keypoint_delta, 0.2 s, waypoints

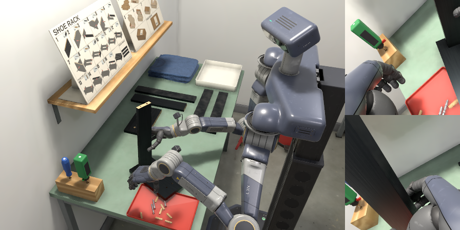R -119 943 976, -63 40 -66, -71 4 70, 45, tips 15 17 124, 21 77 125, 4 77 125, -12 78 122, -27 80 109. L -97 941 747, 0 100 1, 88 0 -47, 67, tips 15 -6 125, 21 -88 125, 4 -88 125, -13 -87 121, -27 -89 109. Base. Camera 1093, 0 62 79, 100 0 0

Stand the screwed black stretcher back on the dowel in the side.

R500500500495500506507500495t500504500i500495500m500495500r500495500l500495500 L500500500504500498496500502t500500500i499500500m500499500r500500500l500500500 B500500500
